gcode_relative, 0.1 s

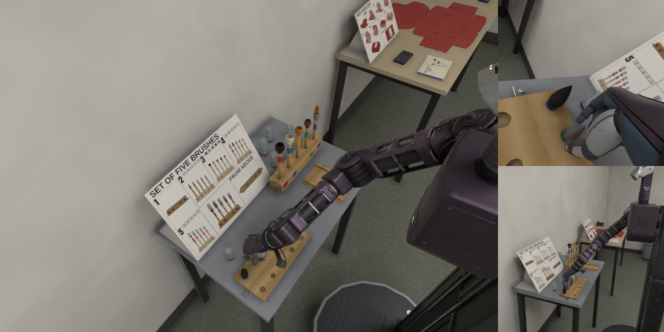R 468 146 43, 0 0 -100, 91 43 0, 16, tips 12 20 105, 13 59 106, 5 37 62, -9 33 56, -18 33 50. Base. Camera 182 496 1058, 39 -50 -77, -84 -54 -7

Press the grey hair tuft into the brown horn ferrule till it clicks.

G91 G1 X0.0 Y0.0 Z0.0 A0.0 B0.0 C0.0 S14.2
M100 (thumb) 0.1 3.6 0.0
M100 (index) 0.0 -2.9 0.0
